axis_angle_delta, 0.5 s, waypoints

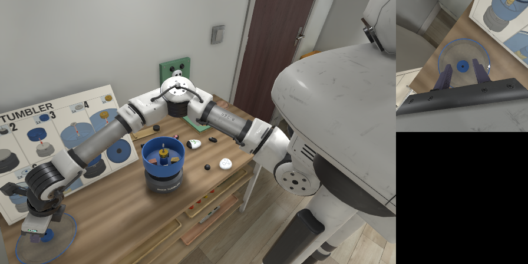R 493 620 58, 15 36 -92, 93 -38 0, 48. Base. Camera 59 410 671, 66 -40 -63, -46 -89 8

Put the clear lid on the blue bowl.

position: -0.2 -0.2 -3.4
